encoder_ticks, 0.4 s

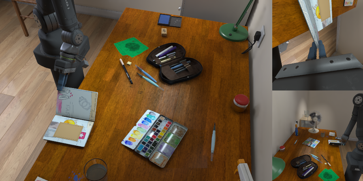R joints -57 24 145 -103 37 65, 270 141 98, 65 -9 -76, 76 5 65, 10. Camera 884 644 903, -64 -17 -75, -27 96 1
1402,2327,3695,877,2473,2791,10

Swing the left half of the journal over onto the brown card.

1329,2321,3681,981,2479,2754,6
